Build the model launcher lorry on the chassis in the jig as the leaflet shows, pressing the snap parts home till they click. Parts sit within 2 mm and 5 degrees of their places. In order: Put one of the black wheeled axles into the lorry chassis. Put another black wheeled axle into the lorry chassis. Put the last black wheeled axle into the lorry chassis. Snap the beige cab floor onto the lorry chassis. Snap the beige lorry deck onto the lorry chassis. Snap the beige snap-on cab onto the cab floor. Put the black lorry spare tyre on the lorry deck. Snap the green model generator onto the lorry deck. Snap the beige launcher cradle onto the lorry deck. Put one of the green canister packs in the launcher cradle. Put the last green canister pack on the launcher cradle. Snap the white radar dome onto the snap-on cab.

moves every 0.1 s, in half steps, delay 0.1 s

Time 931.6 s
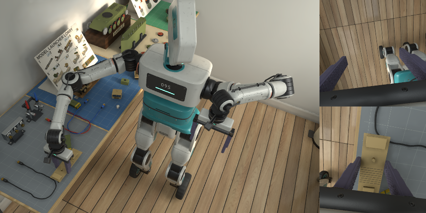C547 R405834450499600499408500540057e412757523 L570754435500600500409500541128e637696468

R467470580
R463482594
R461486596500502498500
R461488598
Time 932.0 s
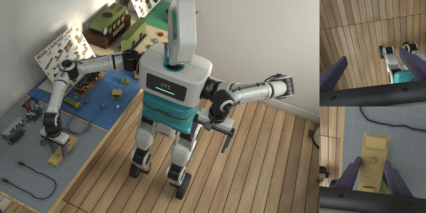C547 R397829470500600499409500541057e405753543 L570754435500600500409500541128e637696468

R461486598
R461486596502502500500
R461486596
R461486596
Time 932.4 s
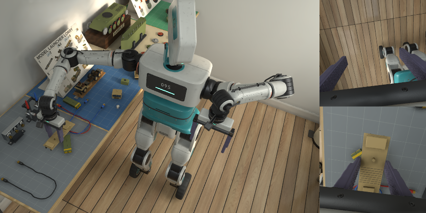C547 R388826492500600499409500542057e404751563 L570754435500600500409500541128e637696468

R461486596
R461486596
R463486592
R469490574502502500500
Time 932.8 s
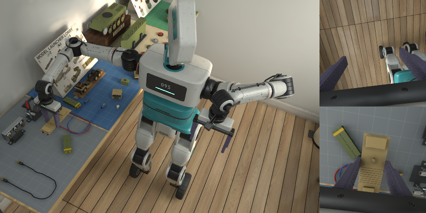C547 R379823513500600499409500542057e408748581 L570754435500600500409500541128e637696468

R478494552
R488496526
hold
hold
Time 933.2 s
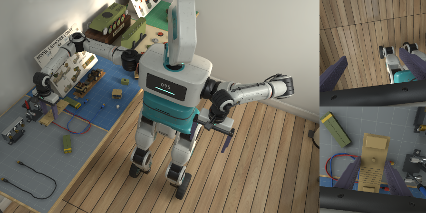C547 R377823518500600500409500542057e410747585 L570754435500600500409500541128e637696468

hold
B499500500
B495500500
B487500500
B477500500
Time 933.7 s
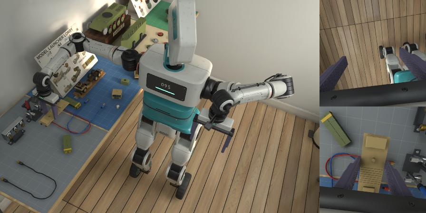C547 R378823519500600500409500542057e411747587 L571754436500600500409500541128e638696470

B468500501
B459500501
B452500501
B446500501
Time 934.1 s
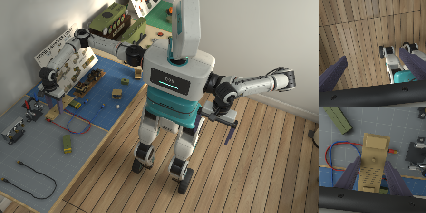C547 R384823533500600500409500542057e418747603 L577754450500600500409500541128e646696486

B442500501
B438500501
B435500501
B433500501
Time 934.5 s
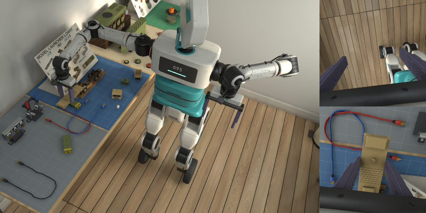C547 R397823560500600500409500542057e429747627 L590754478500600500409500541128e657696512

B433500501
B434500501
R500500500 B437500501
B441500501
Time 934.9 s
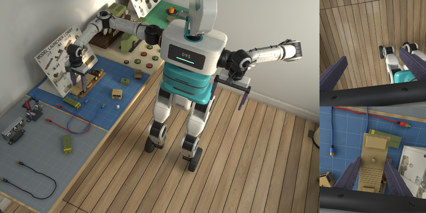C547 R408823583500600500409500542057e441747654 L602754502500600500409500540128e670696539

B446500501
B453500501
B460500501
B467500501
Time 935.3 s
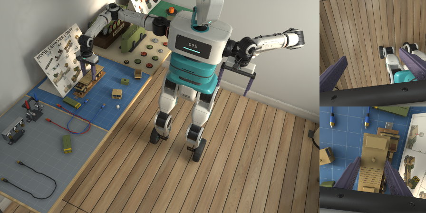C547 R418823606500600500409500541057e450747673 L612754526500600500408500540128e679696559

B476500500
B486500500
B494500500
hold
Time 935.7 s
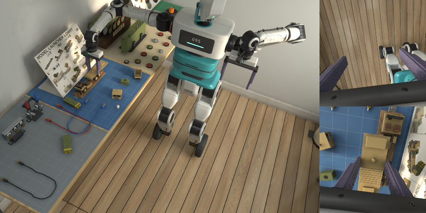C547 R421823612500600500409500541057e453747680 L615754532500600500408500540128e682696566

hold
hold
hold
R482500508
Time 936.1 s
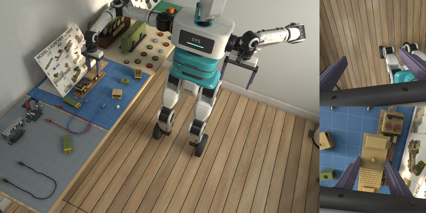C547 R421823612500600500409500541057e453747680 L615754532500600500408500540128e682696566

R466502516
R460506518
R460510516
R474526510
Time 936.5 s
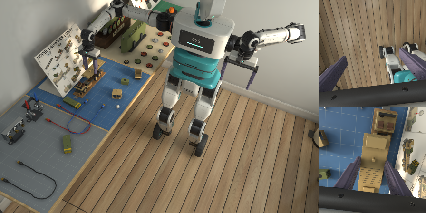C547 R414824615500600500409500541057e452747679 L615754532500600500408500540128e682696566

R490542506
R498548502
R500546500
R500536500
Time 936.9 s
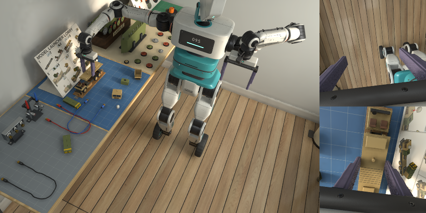C547 R411833617500600500409500541057e452748677 L615754532500600500408500540128e682696566

R500524500
R500518500
R500516500
R500510500
